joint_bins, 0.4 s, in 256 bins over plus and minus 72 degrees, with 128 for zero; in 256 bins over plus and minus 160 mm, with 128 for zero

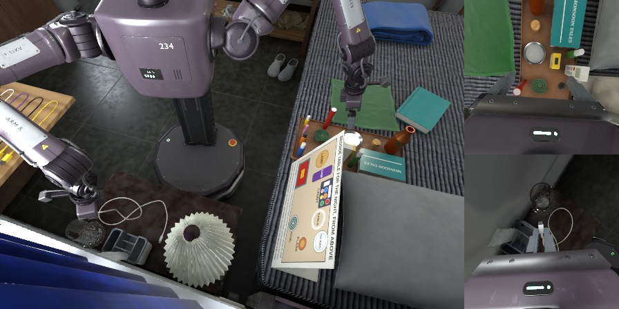R joints 103 34 -121 103 -77 -8 43, 482 -230 214, 13 -29 -95, -91 -40 0, 9. L joints 30 143 -98 116 -18 6 -30, 66 655 253, 7 28 -96, 97 -26 0, 110. Torso joints 508. Base. Camera 697 243 973, -51 -4 -86, -5 100 -1

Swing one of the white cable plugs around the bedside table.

122 153 125 121 132 133 153 0 128 128 128 128 128 128 128 255 129 128 128 128
